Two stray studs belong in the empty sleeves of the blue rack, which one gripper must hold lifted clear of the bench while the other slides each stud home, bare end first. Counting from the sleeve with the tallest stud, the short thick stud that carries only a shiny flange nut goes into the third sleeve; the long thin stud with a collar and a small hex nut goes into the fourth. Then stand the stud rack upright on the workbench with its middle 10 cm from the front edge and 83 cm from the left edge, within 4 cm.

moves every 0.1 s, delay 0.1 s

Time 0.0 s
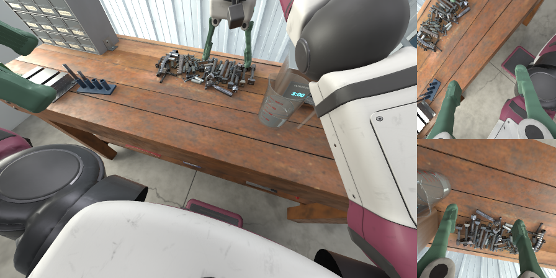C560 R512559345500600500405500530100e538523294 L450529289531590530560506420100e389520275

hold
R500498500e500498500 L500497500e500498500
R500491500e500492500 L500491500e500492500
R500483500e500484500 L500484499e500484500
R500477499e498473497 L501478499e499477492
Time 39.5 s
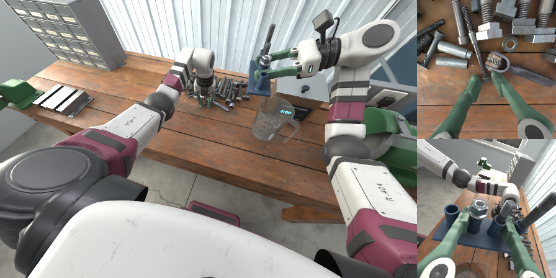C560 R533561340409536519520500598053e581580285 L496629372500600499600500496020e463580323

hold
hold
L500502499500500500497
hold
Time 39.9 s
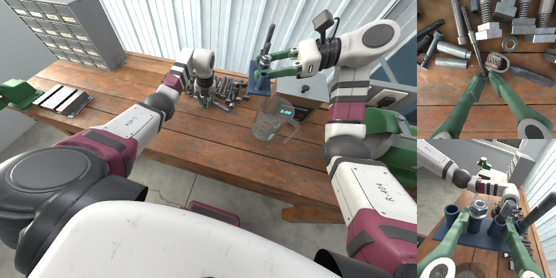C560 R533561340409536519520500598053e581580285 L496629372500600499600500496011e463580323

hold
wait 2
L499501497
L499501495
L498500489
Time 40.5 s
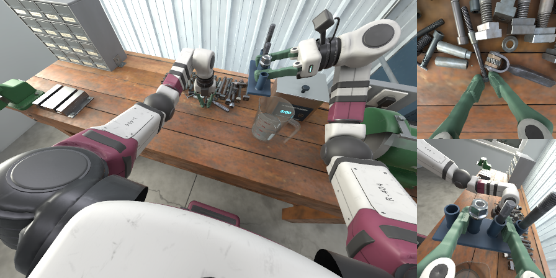C560 R533561340409536519520500598053e581580285 L496629372500600499600500496010e463581322

L498500483
L498500481
L498500481
L498500485
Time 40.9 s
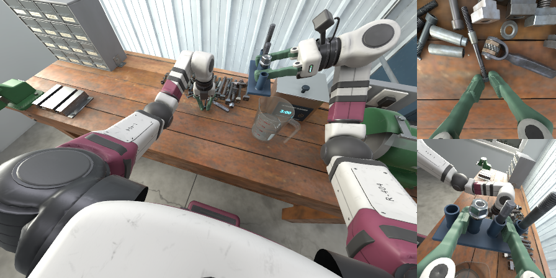C560 R533561340409536519520500598053e581580285 L495629366500600499600500496010e461587319

L499500490499500500509
L499500495
hold
hold
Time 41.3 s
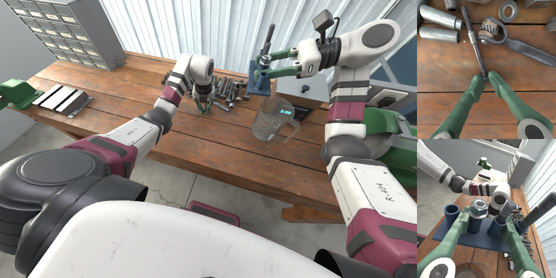C560 R533561340409536519520500598053e581580285 L495629362500600498600500496010e459591317

hold
hold
hold
L498499500
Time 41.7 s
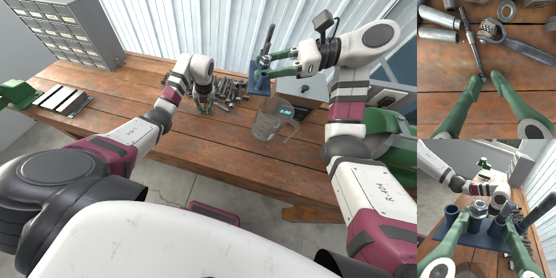C560 R533561340409536519520500598053e581580285 L495629362500600498600500496019e459590317

L499496503500500500500
L500492511500501500500
L501491518
R500497498 L501493518501501500500
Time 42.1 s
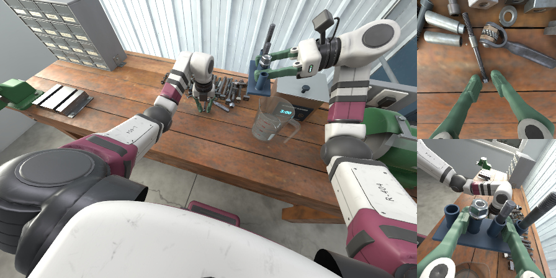C560 R533561340409536519520500598053e581580285 L495627364500600498600500495019e460588319

L501496514501501500500
L500498507
hold
hold
